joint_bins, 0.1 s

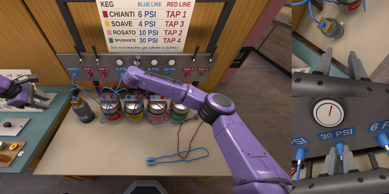R joints 86 4 95 72 8 88 48, 679 59 320, 81 0 -58, 0 -100 0, 17. L joints 95 97 99 107 67 102 -90, 449 477 332, 32 -15 -94, -90 -37 -24, 38. Torso joints 764. Base. Head 1 48. Camera 122 1 739, 67 1 -74, 1 -100 0

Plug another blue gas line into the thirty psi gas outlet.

128 128 128 128 127 128 129 1 128 128 128 128 128 128 128 104 128 128 128 128 128 128
